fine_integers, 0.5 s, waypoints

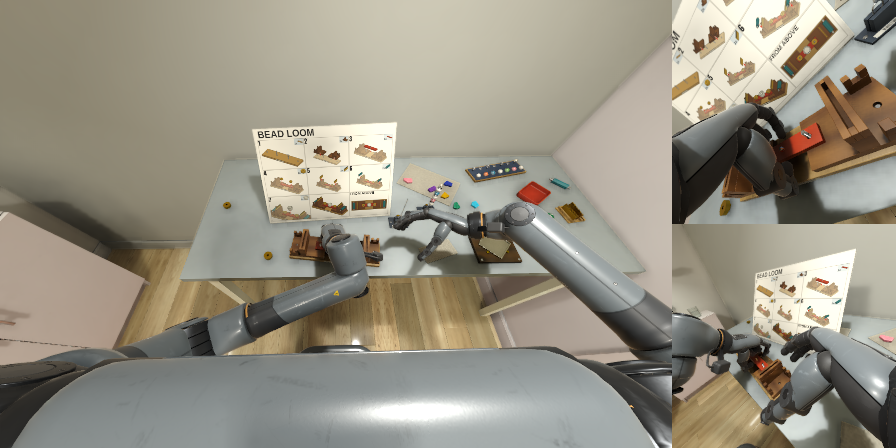R 403 -203 141, -32 70 -65, 91 42 1, 84, tips 17 -4 124, 28 96 125, 6 97 125, -17 97 121. L 445 0 25, 2 17 -98, -99 -11 -4, 22, tips 17 -20 107, 26 -73 109, 6 -44 67, -13 -42 60. Base. Camera 121 -2 650, 55 -1 -83, -2 -100 0
40327,-20299,14128,-12622,-19768,-5930,8439,1677,-411,12386,2812,9643,12471,560,9712,12467,-1706,9672,12109,44477,-24,2540,-22285,19955,1468,2188,1712,-1986,10705,2634,-7270,10866,560,-4378,6745,-1337,-4167,6012,0,0,0

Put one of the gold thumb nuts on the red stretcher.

40338,-20315,14120,-12623,-19769,-5929,8454,1669,-408,12388,2801,9728,12479,560,9715,12462,-1699,9689,12107,44485,-41,3448,-22282,19956,1463,2238,1744,-1939,10708,2675,-7346,10862,560,-4404,7474,-1333,-4046,6629,0,0,2
